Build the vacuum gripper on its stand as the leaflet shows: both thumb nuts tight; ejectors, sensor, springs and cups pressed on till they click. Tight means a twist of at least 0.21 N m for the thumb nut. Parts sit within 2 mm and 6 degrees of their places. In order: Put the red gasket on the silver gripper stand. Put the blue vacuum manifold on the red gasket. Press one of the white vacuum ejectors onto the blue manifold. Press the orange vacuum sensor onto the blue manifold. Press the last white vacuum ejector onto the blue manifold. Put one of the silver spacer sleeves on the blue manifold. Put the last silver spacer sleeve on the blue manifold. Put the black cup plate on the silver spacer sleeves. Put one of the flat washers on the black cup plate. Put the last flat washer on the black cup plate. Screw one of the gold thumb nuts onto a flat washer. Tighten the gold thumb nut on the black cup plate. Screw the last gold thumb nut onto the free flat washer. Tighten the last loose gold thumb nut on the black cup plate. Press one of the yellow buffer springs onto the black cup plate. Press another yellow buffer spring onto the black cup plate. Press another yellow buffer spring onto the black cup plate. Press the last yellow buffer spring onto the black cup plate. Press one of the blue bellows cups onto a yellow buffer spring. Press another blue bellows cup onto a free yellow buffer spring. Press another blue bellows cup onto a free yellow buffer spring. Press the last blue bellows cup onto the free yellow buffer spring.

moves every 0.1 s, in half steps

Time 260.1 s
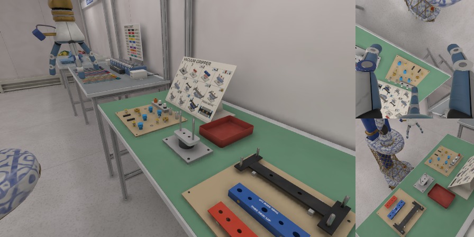C526 R410530411500600500443500582142t500418647i571541647m429541647e353466353

hold
B502499500
B507497500
B514495499
B520493499
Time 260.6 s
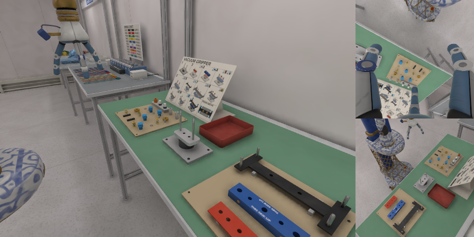C526 R414530412501600500443500582142t500418647i571541647m429541647e356466354

B526490499
B532488499
B537486499
B541485499
B544484499
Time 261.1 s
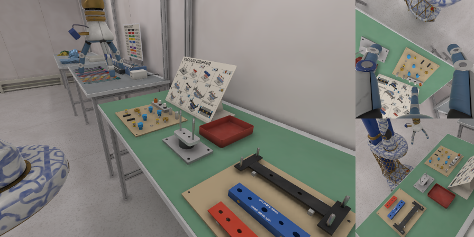C526 R435530417500600500443500582142t500418647i571541647m429541647e375466358

B546483498
B547482498
B546482498
B545483499
B543484499
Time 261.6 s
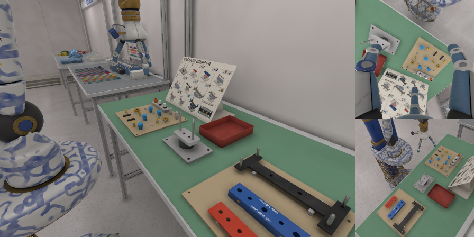C526 R461530423500600500444500583142t500418647i571541647m429541647e401466365

B540485498
B535487498
B530489499
B524491500
B518494500
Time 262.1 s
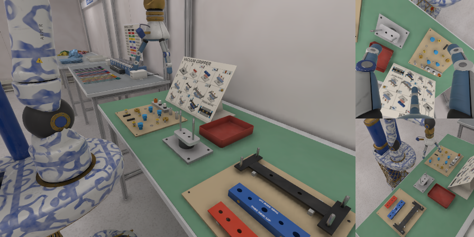C526 R479530427500600500444500583142t500418647i571541647m429541647e419466369

B511496499
hold
hold
hold
hold
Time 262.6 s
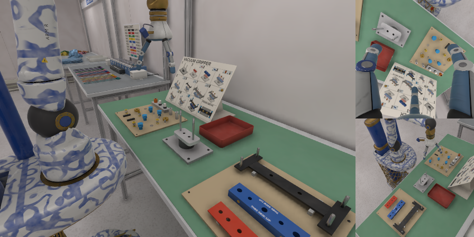C526 R480530427500600500444500583142t500418647i571541647m429541647e422466370

hold
hold
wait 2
R502500499
R512504495500506500500
R529512485500514500500
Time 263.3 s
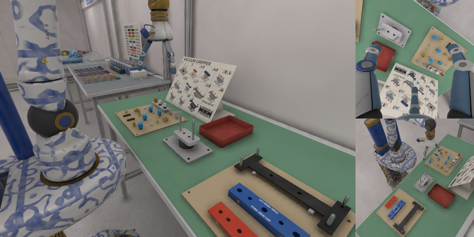C526 R482531426500600500447500585142t500418647i571541647m429541647e423466370

R548520474498522499500
R566528462499530498500
R580536447499538498500e533506509
R590544427499544498500e542508505
R599550407499550498500e549510503
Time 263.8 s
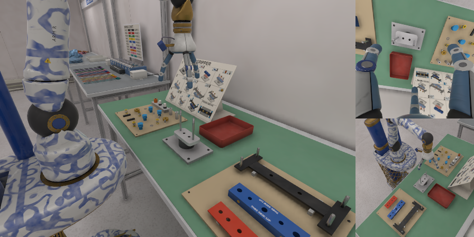C526 R503540412501600499478501598142t500418647i571541647m429541647e431468373

R600556390499556498500e555512496
R597562371499560498500e559516487
R587566351499560498500e561518475
R574568340499562498500e562520463
R557568333499562498500e558520453
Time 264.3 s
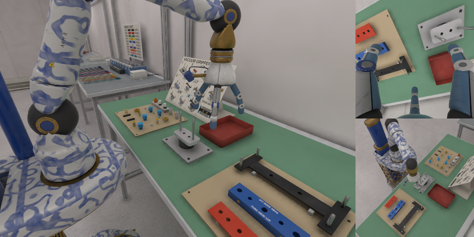C526 R527558374500600498534502594142t500418647i571541647m429541647e447472368

R541568331501558498500e550520445
R524564334501556498500e543522439
R508560345501552498500e533520438
R497554363501546498500e524518440
R490546383500538500500e516516446
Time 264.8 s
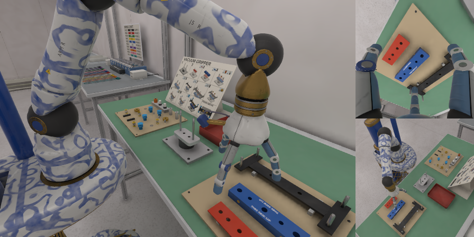C526 R531574333499600500574500567142t500418647i571541647m429541647e459478352

R485536407498530499500e509514457
R486526434499522498500e502510469
R491516463501514498500e501506482
R496506484
hold
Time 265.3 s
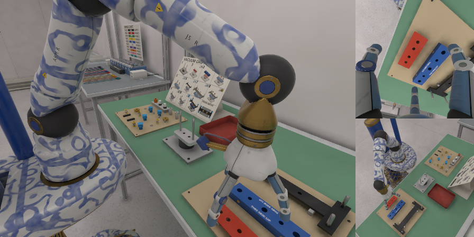C526 R529580320500600501583500556142t500418647i571541647m429541647e460481344

hold
R500504500t500502500i499499500m501499500
R501512498t500507500i494497500m506497500
R501524498500502500500t500512500i490494500m510494500
R501534496t500511500i490495500m510495500
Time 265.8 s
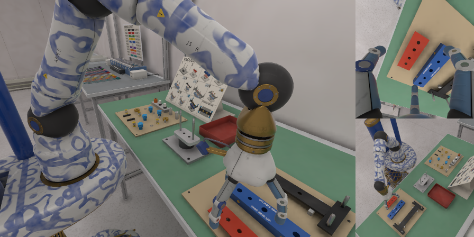C526 R529583320500600500584500555128t500428647i562536647m438536647e461482344

R503546497t500508500i491495500m509495500
R502552494t500506500i491495500m509495500
R501550496498502499500t500505500i491494500m509494500
R501540498t500505500i491495500m509495500
R500526500500500500500t500507500i491495500m509495500
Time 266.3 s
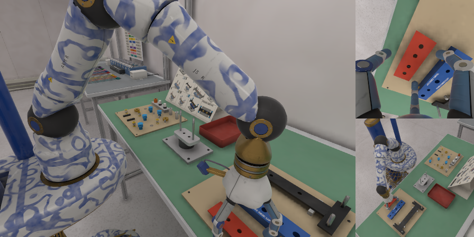C526 R530596319500600500584500554100t500438647i549528647m451528647e467486342

R500514500t500508500i491495500m509495500
R500506500t500508500i490494500m510494500
R500502500t500508500i490494500m510494500
Rt500508500i490494500m510494500
Rt500508500i489494500m511494500
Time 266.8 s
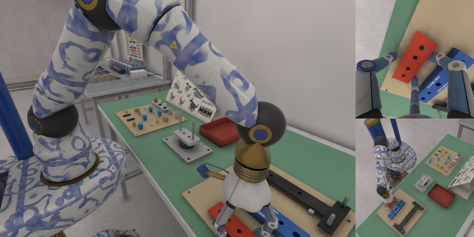C526 R530597319500600500584500554069t500451647i534520647m466520647e468487342

R500500500t500510500i495497500m505497500
Rt500512499i495497499m505497499
Rt500513499
Rt500501499i495496498m505496498
Rt500503499i491493497m509493497
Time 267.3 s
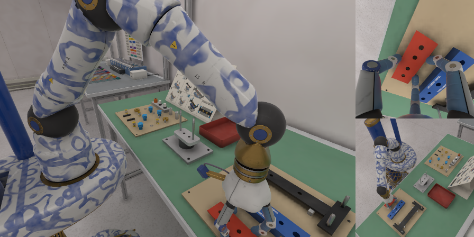C526 R530597319500600500584500554056t500459647i528518646m472518646e468487342

Rt500505498i490492496m510492496
R500498500t500509498i492493498m507494498
R498488499
R498474499i495493498m504495499
R499450504m503495499
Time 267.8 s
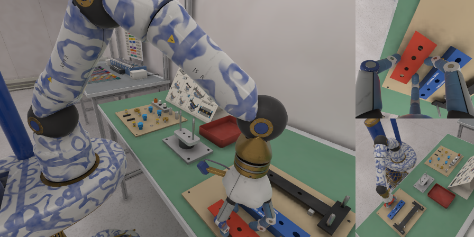C526 R530593319500600500584500554051t500458647i525516646m476516645e466486342

R499426510
R496404524i496492498m503494499
R492394539
R485400562
R479414586
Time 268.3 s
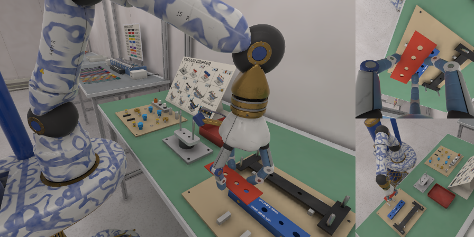C526 R527568330501600500584500554051t500458647i525516646m476515646e455477349

R477436603
R476456614i497492498m502494499
R474474619
R473488625502498501500
R471496625
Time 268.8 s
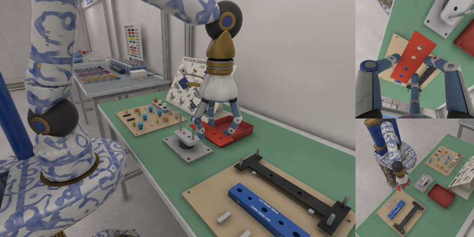C526 R520559361501600500583499555051t500458647i525515646m476515646e443470359

R471498623
R473500623m501494498
R474502619
R476504605
R480506584
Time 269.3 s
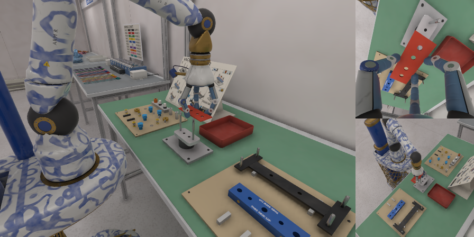C526 R512559392501600500583500555051t500457647i525515646m475514645e439469366

R487512555
R495516528
R497510510500498500500
hold
hold
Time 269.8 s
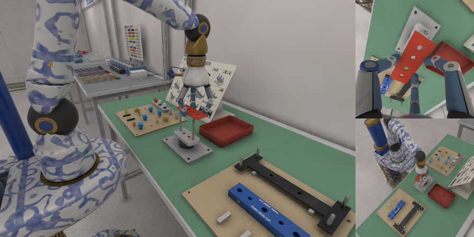C526 R511562398500600500583500556051t500457647i525515646m475514645e440470368

R501500498
hold
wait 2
R499500502
R497502505499500502500
R495502509
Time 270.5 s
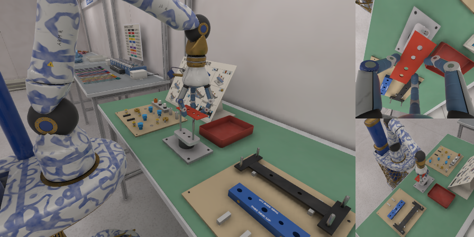C526 R510562398500600500583500556051t500457647i525515646m475514645e441470368

R495502509
R495502509
R495502509m500495499
R495504509499498502500
R494504509
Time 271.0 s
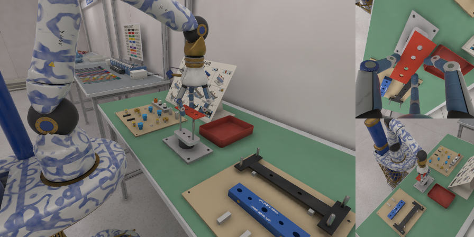C526 R509563401499600499583501556052t500458647i525515646m475515645e441470369

R496504507
R496504507
R495504509
R494504509501498502500
R496506507
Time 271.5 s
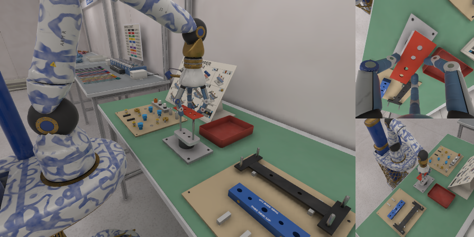C526 R508564403498600500582502557052t500458647i525515646m475515645e441470369

R499508504
R497510503
R498510501
R500510500
R500510500
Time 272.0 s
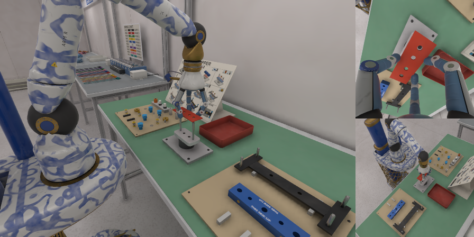C526 R507567404498600500582502557052t500458647i525515646m475515645e442471370

R500510500
R500510500
R500510500
R500510500
R501510498
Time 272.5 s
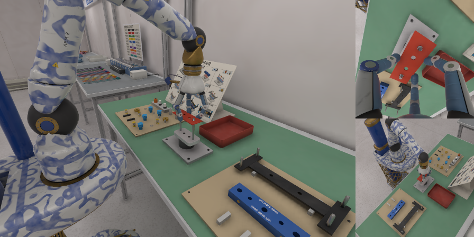C526 R507570404498600500582502557052t500458647i525515646m475515645e443471370

R501510498
R500510500
R500512500
R500512500
R500510500
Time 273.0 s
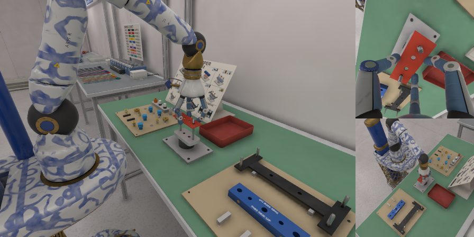C526 R507573403498600500582502557051t500457647i525515646m475515645e445472371

R500510500
R500510500
R500510500
R500510500
R500510500
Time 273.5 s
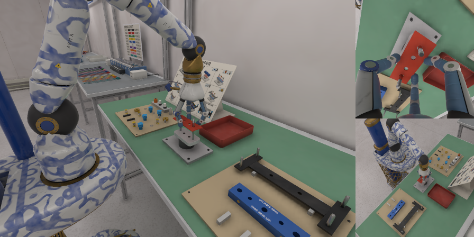C526 R507576404498600500582502557051t500457647i525515646m475515645e446472371

R500510500
R500510500
R500510500
R500510500
R500510500
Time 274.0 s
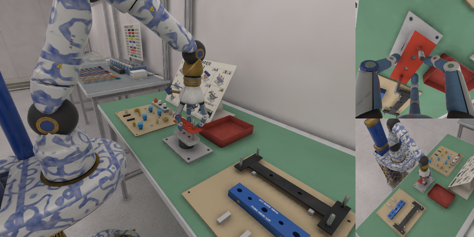C526 R507579404498600500582502557051t500457647i525515646m475515645e447473372

R500510500
R500510500
R500510500
R500510500
R500510500
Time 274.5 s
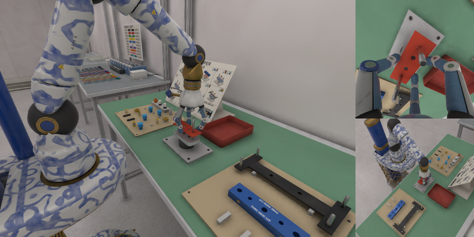C526 R507582404498600500582502557051t500457647i525515646m475515645e449474372

R500510500
R500510500
R498510499
R498510499498500499500
R500512500
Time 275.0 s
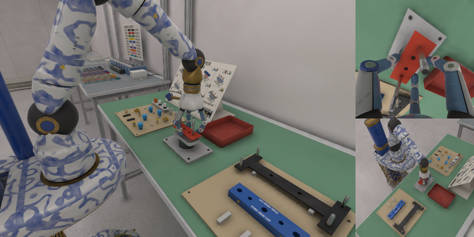C526 R507585404498600500582502557051t500457647i525515646m475515645e450474373

R500512500
R500510500
R500506500
R500500500
hold
hold
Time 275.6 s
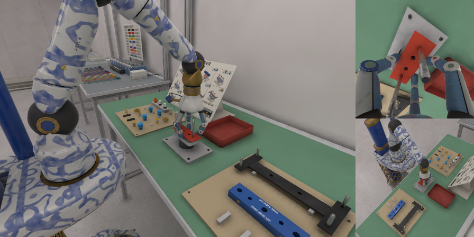C526 R507586404498600499582502557051t500457647i525515645m475514645e451475373

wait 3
R500498500t500508498i498495499m501496500
Rt500503500i499498500m500498500
R500498500t500499500i501500500m499500500
Rt500499500i501500500m499501500
Rt500499500i502501500m498501500
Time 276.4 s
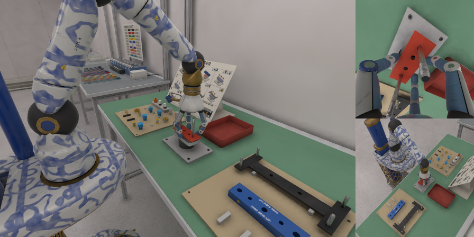C526 R507586404498600499582502557054t500455647i526516646m474515646e451475373

Rt500498500i502501500m497501500
Rt500495500i506503500m494503500
Rt500496500i510505501m490506501
Rt500499500
Rt500502500i506503501
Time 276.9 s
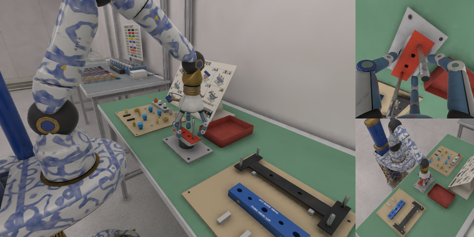C526 R507586404498600499582502557071t500451647i535520647m465520647e451475373

R503494497t500504500i503501500
R505484491t500503500i503502500m497502500
R514480473t500498500i506503500m495503500
R528484448m495503500
R544492421
